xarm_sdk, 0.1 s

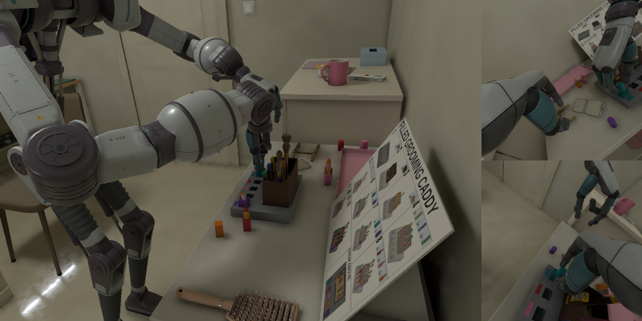R 605 83 79, 1 -1 -100, -4 100 -1, 14, tips 22 34 153, 23 82 155, 9 55 92. L 592 268 153, 22 -4 -97, -96 17 -23, 18, tips 21 -31 153, 23 -84 154, 9 -54 93. Base. Camera 864 -794 528, -31 84 -44, 95 31 -7
right.set_servo_cartesian([605.2, 83.0, 79.3, -179.5, 0.6, -177.5])
right.set_gripper_position(99)
right.move_thumb(21.5, 34.2, 152.7)
right.move_index(22.9, 82.3, 154.6)
right.move_middle(8.5, 54.6, 91.9)
left.set_servo_cartesian([592.2, 267.6, 153.3, -166.9, 0.0, -100.2])
left.set_gripper_position(128)
left.move_thumb(21.2, -30.9, 152.9)
left.move_index(22.6, -84.4, 154.3)
left.move_middle(8.9, -54.0, 92.7)
base.move(0.0, 0.0, 0.0)

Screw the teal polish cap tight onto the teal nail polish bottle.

right.set_servo_cartesian([605.3, 84.1, 80.3, -180.1, -0.2, -152.5])
right.set_gripper_position(100)
right.move_thumb(21.6, 34.0, 152.7)
right.move_index(22.8, 82.0, 154.1)
right.move_middle(8.4, 54.8, 92.0)
left.set_servo_cartesian([592.5, 268.0, 153.4, -166.9, -0.1, -100.3])
left.move_thumb(21.4, -30.1, 152.9)
left.move_index(22.1, -84.2, 154.3)
left.move_middle(8.9, -54.1, 92.2)
base.move(0.1, 0.2, 0.0)
